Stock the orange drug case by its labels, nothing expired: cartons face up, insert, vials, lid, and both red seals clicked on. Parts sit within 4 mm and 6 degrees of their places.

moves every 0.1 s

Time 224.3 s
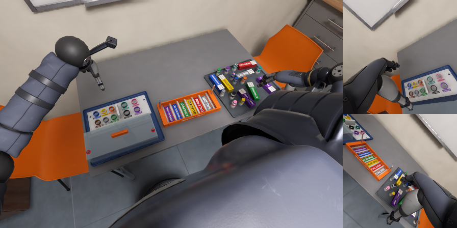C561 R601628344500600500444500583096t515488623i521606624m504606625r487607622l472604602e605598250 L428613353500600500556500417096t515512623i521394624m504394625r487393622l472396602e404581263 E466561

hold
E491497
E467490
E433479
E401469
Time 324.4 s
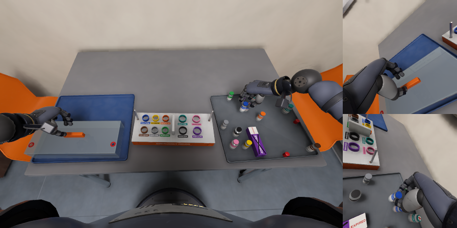C558 R577633348500600500424500566005t515533624i515561625m507544567r490540559l479540554e629575262 L404625315500600500501500400026t515474624i524433625m507433626r490460566l479461560e361537234 E499558

R449486507m500500497r500501497l500501498e488508523
R448489507
R448492505501500501500i502489497m500500497l500501498
R447494504m500501498r499501499l500501498
R447496502
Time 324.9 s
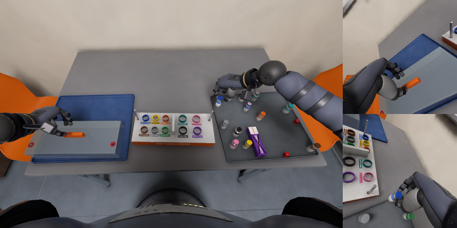C558 R551629351499600501425499566005t515533624i516561625m507544564r490541557l478542552e621581274 L404625315500600500501500400026t515474624i524433625m507433626r490460566l479461560e361537234 E499558

R447497501
R447498499501500501500m500500499r500501499
R447499497
R448500495
R448500494
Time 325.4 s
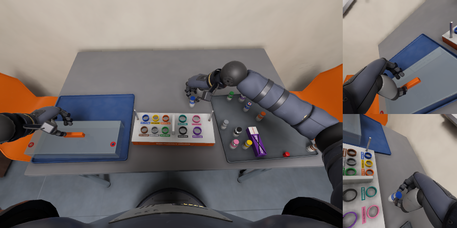C558 R523628350499600501424498566005t515533624i516561625m507545562r490542556l478542551e605590287 L404625315500600500501500400026t515474624i524433625m507433626r490460566l479461560e361537234 E499558

R448500492
R448502490500500501500
R448502489e465510515
R449502487501500501500
R450502486
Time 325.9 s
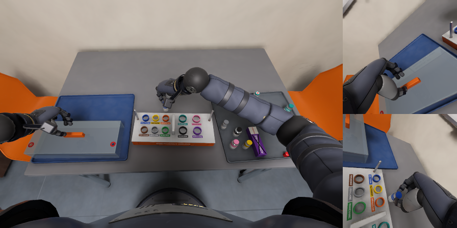C558 R492629344498600502425497566005t515533624i516561625m507545562r490543556l478542551e586596296 L404625315500600500501500400026t515474624i524433625m507433626r490460566l479461560e361537234 E499558

R450503485
R454502486t502510497r500501500
R461501488
R474501492
R489500496
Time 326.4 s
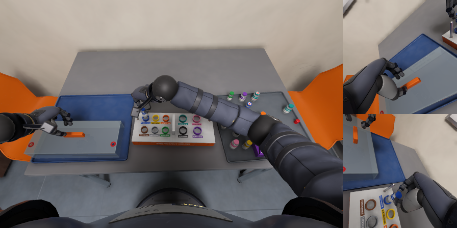C558 R472630338498600502425497566005t516533624i516561625m507545562r490543556l478542551e567600299 L405625315500600500501500400026t515474624i524433625m507433626r490460566l479461560e362537234 E499558

hold
hold
hold
R501505500501500501500
R503510499
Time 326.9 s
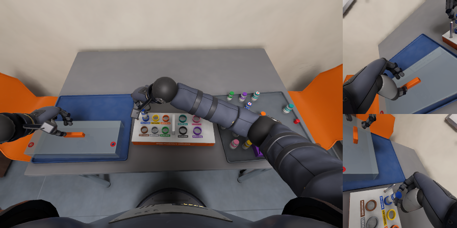C558 R472630338497600503425496566005t516533624i516561625m507545562r490543556l478542551e567600298 L404625315500600500501500400026t515474624i524433625m507433626r490460566l479461560e362537234 E499558

R503511499501500501500
R501510500
R500509500
R500508500
hold
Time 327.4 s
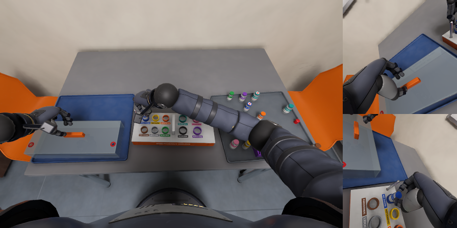C558 R472636338496600504425494566005t516533624i516561625m507545562r490543556l478542551e568603296 L404625315500600500501500400026t515474624i524433625m507433626r490460566l479461560e361537234 E499558

hold
hold
Rt501505499i500495499
R500500500t500501500i500499500
Rt500498500i500501500
Rt500497500i500502500
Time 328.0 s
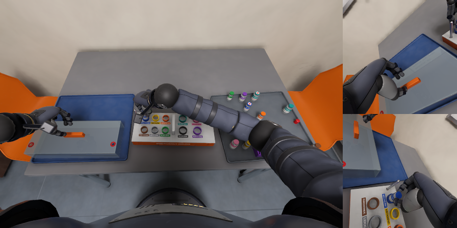C558 R472636338496600504425494566007t515532624i516562626m507545562r490543556l478542551e568603296 L404625315500600500501500400026t515474624i524433625m507433626r490460566l479461560e361537234 E499558

Rt500496500i500504500
hold
Rm500499504r500499502l500499501
Rt500498500i500501500m500498507r500498506l501498505
Rm500499509r500499504l500498504
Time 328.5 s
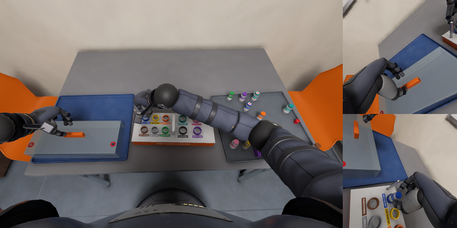C558 R472636338496600504425495566012t515528624i516566626m507543566r490542558l478541552e568603296 L404625315500600500501500400026t515474624i524433625m507433626r490460566l479461560e361537234 E499558

Rm500500505r500497504l501498504
R500494500m500501504r500498504l500499504
R500484500
R510475498m499500502l500501503
R528472495m499500502r500500502l501500502e526488504
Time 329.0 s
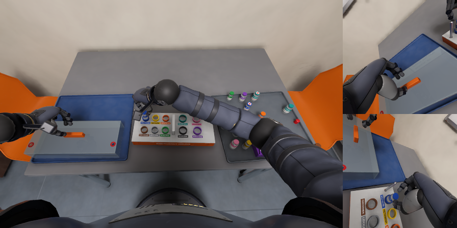C558 R473632338496600504425494566014t515527624i516567626m507544573r490540564l478539558e569601297 L404625315500600500501500400026t515474624i524433625m507433626r490460566l479461560e361537234 E499558

R543475492
R551481490499500500500m500500501r500501501
R554487490
R555492490499500499500
R555496489
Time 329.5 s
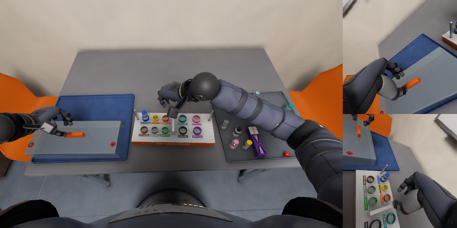C558 R500621333496600503425495566014t515527624i516567626m506543574r490540566l479539560e594596291 L404625315500600500501500400026t515474624i524433625m507433626r490460566l479461560e361537234 E499558

R555498489
R555500490
R555501490499500499500
R555503490
R554504490
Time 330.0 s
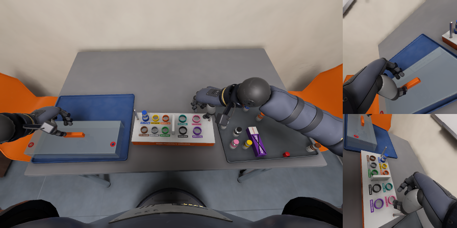C558 R530621327497600503425496566014t515527624i516567626m506543574r490540566l479539560e620585272 L404625315500600500501500400026t515474624i524433625m507433626r490460566l479461560e361537234 E499558

R554505490
R555505490
R555506490499500499500
R555507490
R554507490
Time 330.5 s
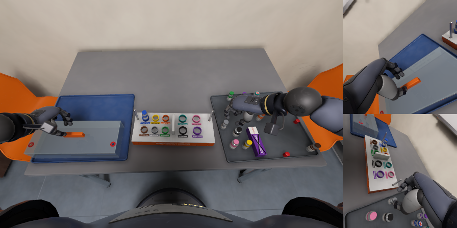C558 R557623322498600502425497566014t515527624i516567626m506543574r490540566l479539560e636563251 L404625315500600500501500400026t515474624i524433625m507433626r490460566l479461560e361537234 E499558

R555507490
R555508490
R554509490499500499500
R554509489
R554509490
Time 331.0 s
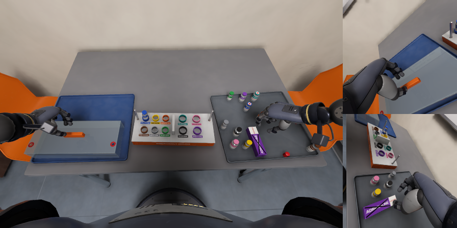C558 R589628316499600501425498566014t515527624i516567626m506543574r490540566l479539560e638542238 L404625315500600500501500400026t515474624i524433625m507433626r490460566l479461560e361537234 E499558

R554509490
R554509490
R554508489500499499500
R553509489
R553509490499500499500
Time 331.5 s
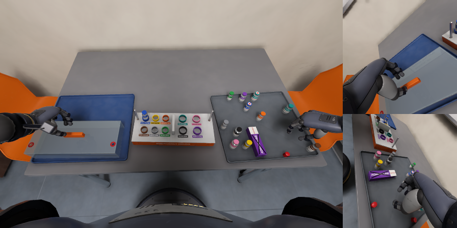C558 R619633310499600501425499566014t515527624i516567626m506543574r490540566l479539560e638537234 L404625315500600500501500400026t515474624i524433625m507433626r490460566l479461560e361537234 E499558

R553508490
R550507491
R542505492
R528503495
R513501497
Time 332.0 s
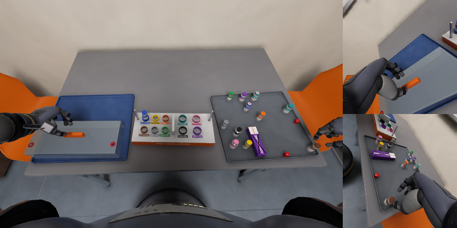C558 R641636306500600500425499566014t515527624i516567626m506543574r490540566l479539560e638540235 L404625315500600500501500400026t515474624i524433625m507433626r490460566l479461560e361537234 E499558

hold
hold
hold
hold
Re501505497
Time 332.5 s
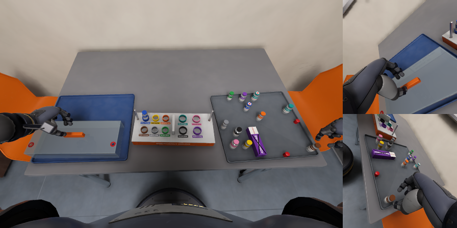C558 R643636305500600500425500566014t515527624i516567626m506543574r490540566l479539560e638540235 L404625315500600500501500400026t515474624i524433625m507433626r490460566l479461560e361537234 E499558

hold
Re501506495
hold
Re501505496
hold
